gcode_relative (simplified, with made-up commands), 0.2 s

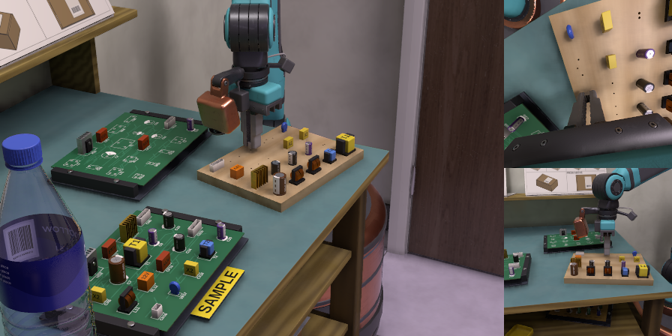R 479 264 882, 0 0 -100, 7 100 0, 8. Camera 1655 1109 1582, -72 -52 -46, -58 82 -2

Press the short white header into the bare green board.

G91 G1 X0.6 Y-0.8 Z13.3 A0.0 B0.0 C0.0 S0.0
